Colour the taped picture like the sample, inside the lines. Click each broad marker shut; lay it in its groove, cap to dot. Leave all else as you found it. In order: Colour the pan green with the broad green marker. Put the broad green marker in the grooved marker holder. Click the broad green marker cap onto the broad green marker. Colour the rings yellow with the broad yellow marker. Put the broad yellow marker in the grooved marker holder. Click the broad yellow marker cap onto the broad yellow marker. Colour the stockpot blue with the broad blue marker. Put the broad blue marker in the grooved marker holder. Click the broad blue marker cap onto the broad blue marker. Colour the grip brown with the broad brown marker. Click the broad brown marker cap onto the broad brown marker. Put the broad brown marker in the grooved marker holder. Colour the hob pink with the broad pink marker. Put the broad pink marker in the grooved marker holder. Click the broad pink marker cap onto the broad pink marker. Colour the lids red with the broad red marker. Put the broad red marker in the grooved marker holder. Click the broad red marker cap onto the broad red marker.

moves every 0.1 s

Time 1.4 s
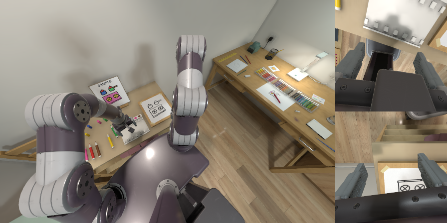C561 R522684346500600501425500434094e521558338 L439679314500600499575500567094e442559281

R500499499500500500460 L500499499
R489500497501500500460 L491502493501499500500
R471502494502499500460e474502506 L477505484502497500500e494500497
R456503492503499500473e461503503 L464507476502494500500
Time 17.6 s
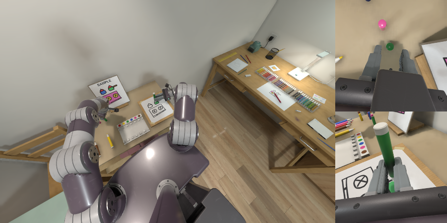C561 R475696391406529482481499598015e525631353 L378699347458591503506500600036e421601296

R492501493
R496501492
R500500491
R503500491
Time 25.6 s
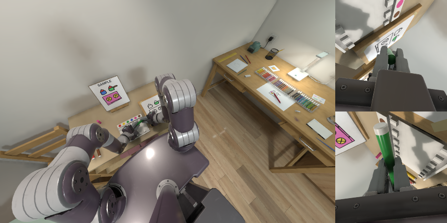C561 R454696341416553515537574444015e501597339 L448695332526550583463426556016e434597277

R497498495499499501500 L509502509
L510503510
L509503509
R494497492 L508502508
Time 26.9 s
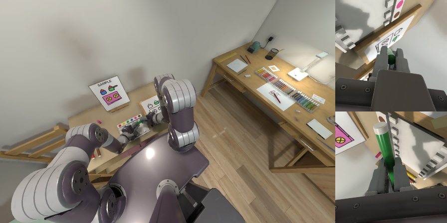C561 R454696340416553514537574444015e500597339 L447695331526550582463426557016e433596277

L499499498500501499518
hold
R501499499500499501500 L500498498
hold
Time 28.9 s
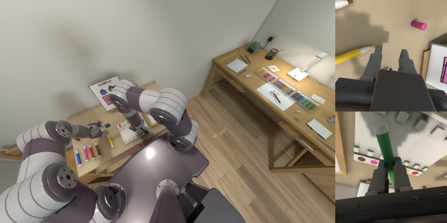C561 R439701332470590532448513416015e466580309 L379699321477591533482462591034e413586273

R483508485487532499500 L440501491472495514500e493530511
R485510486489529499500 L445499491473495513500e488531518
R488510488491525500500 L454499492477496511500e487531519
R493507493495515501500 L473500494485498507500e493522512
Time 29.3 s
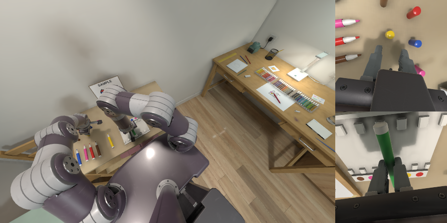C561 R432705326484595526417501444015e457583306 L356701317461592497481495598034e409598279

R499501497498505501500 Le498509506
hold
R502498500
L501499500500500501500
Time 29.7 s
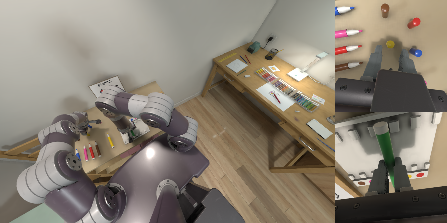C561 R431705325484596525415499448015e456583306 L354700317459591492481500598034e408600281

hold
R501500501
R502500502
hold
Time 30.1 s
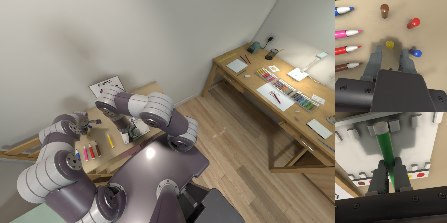C561 R432706326485596525415500448015e457583306 L354700317458591492481500598034e408600280

hold
hold
R499506501
R498513503500500499500
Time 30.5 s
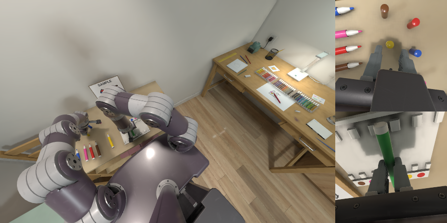C561 R432707326485596525415500448015e456584307 L354700317458591492481500598034e408600281

R498513502
R499511501
R500509500
R502508499
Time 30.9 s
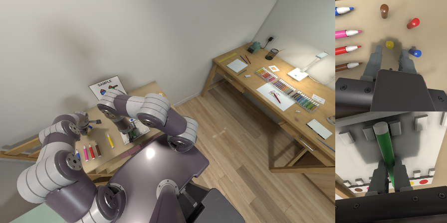C561 R431712327486596525414501448015e454589307 L354700317458591492481500598034e408600280

R501505499
hold
hold
R501500500501500501510
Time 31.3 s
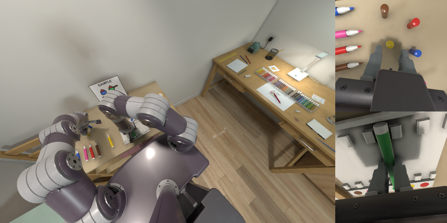C561 R431714327486596524415500448015e454591308 L354700317458591492481500598034e408600281

R501500500501500501508
R501500500
hold
hold
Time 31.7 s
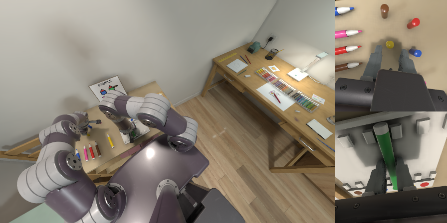C561 R431714327485596524415500448022e454591308 L354700317458591492481500598034e408600281

hold
R501498500 L499498497501500499500
R500490500 L492494487503498494500
R500480499501500500500 L484490475506496489500
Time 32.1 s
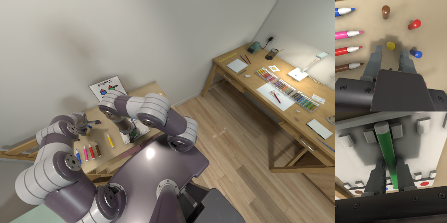C561 R431713327485596525415500448023e454589307 L353700316460591493480499598034e406598279

R497476494506500500500 L477486467509494486500
R493478487511499501500 L475485464510494485500
R485484477517499502500 L477486466509495486500
R478490470520501502511 L481488473508496488500
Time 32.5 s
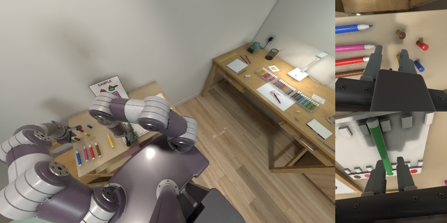C561 R427703322483591539415506448023e452583296 L342694301482598504470491595034e394590267

R471496467513503501500 L489492485505497493500
R466499467502504500500
R462501472492502498500
R459502475487499497500
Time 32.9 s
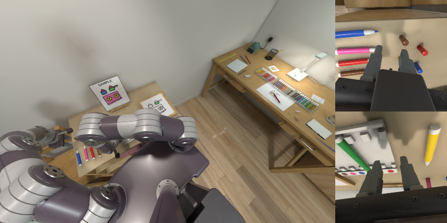C561 R413703308486588546413511452034e446587283 L339692298488599508467488594034e391590264

R462503475483495498500
R468503475482492500500 L501499499
R481501484488494502500
hold
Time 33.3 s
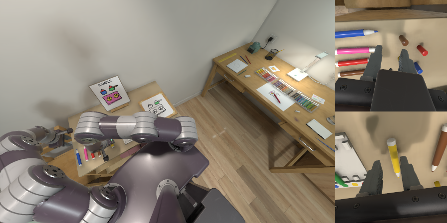C561 R399704299484595526417502444034e444589285 L339692297488599508467489594034e391589264

R501499501499499501500
R501499501
hold
R501499500
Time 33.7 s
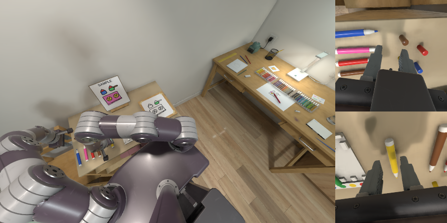C561 R399704299484596525418500443034e443589285 L339692297488599508467489594034e391589264

hold
hold
R502499500 L502499500
R503498500 L503499500
hold
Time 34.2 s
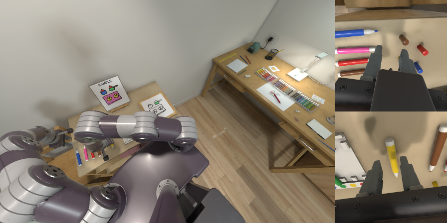C561 R399704299484596525418500443034e444588285 L339692297488599508467489594034e391589264

hold
hold
R494507508
R487515517499501500500
R486519519
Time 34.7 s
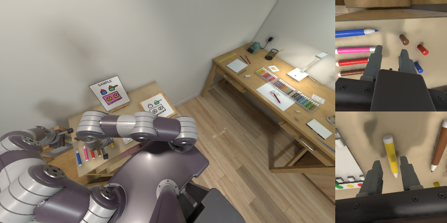C561 R396707302484596524417500444034e442592288 L340692297488599508467488594034e391589264

R488518517
R492516512
R496513507
R499507502
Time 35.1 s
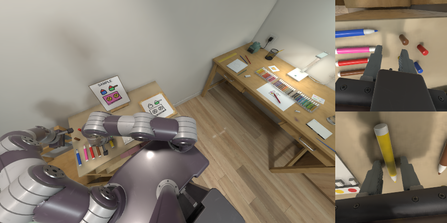C561 R392714307484596524417500444034e441601291 L340692297488599508467489594034e391589263

R501502500
R501500500
R501500500500500500466
hold
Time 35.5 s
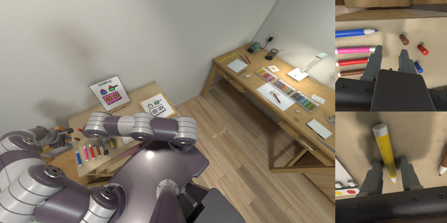C561 R392715308484596524417500444026e440602291 L340692297488599508467489594034e391589264

hold
L501498500
hold
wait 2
R504489503502502500500
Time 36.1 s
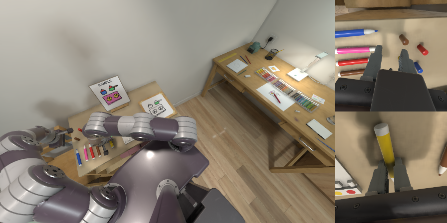C561 R392715308484596524417500444016e440602291 L339692297488599508467489594034e391589264

R508478507504506500500
R517471518510514501500
R527469530517522502500 L503499501500501501500
R533468537522527503500 L511504511497507505500
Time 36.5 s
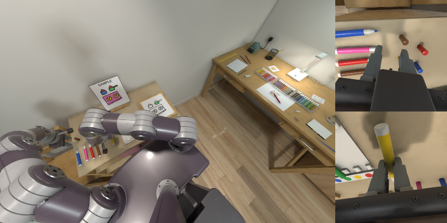C561 R399704315489591539408505461016e442593290 L340692297488599508467488594034e391589264

R536468539524530504500 L519509522494513511500
R538470540523531506500 L525512530493517515500
R539472539522530509500 L527512533493519517500
R540475537521530512500 L525511531493518516500
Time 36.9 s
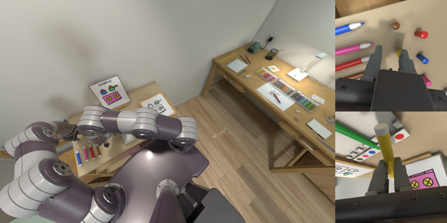C561 R414692332505574567400501506016e444588290 L349698309470595503492494600034e401592273

R540478534519530516500 L521509525494514513500
R540482531516528520500 L513504515497508508500
R540486530513526524500
R539489529511525527500 L501499500500501501500
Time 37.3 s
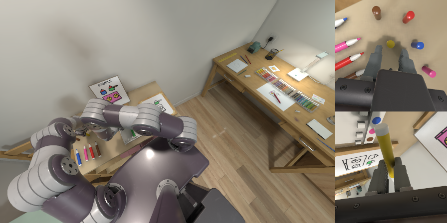C561 R430685345516561578415468543015e446585296 L354700316458591503506500600034e408596277

R540491529509524528500
R542493529507523529500
R544496530506522529500
R545498530505520529500
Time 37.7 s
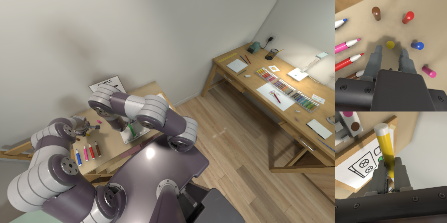C561 R447682358517560578455434560015e453580307 L354700316458591503507500600034e408596277

R544498530503518529500
R542499528501516531500
R540498526500514534500
R534498521499510536500
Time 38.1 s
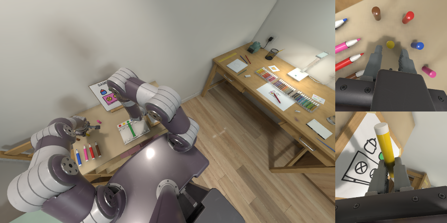C561 R465682371506565576505424564015e468576322 L354700315458591503507500600034e408596277

R528498515497506537500
R522502509496502537500
R518506505495499538500
R515510503495497538500
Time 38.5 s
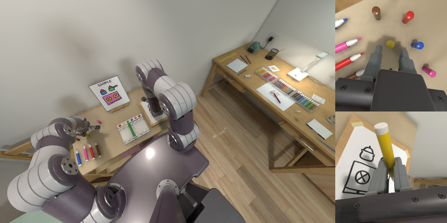C561 R476683376474564573546442567015e490577335 L354700316458591503507500600034e408596277

R514512502495496538500e563536540
R514514501494495539500
R515515500494494538500
R515513499496494534500
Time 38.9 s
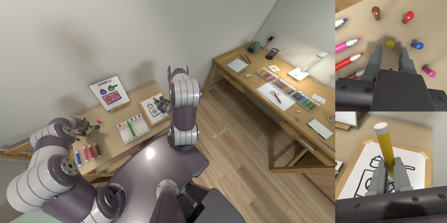C561 R482688377439545565564480574015e518594349 L354699315458591503507500600034e408596276

R513511498497495528500
R508507498498497516500
hold
hold
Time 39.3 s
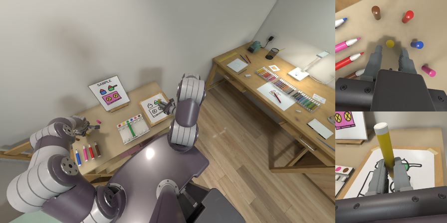C561 R486692376426529560563499578015e531607350 L354699315458591503507500600034e407596276

R499499499500499500500
hold
hold
hold
